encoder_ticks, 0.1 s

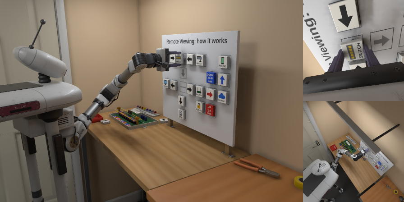R joints -15 116 52 96 142 84 30, 743 -312 426, 96 -29 0, -1 -1 -100, 49. Torso joints 433. Base. Camera -317 -1136 523, 70 68 -23, 69 -72 -3
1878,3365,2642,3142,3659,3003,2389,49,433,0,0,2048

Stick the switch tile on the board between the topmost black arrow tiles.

1885,3367,2647,3121,3660,2991,2397,64,433,0,0,2048
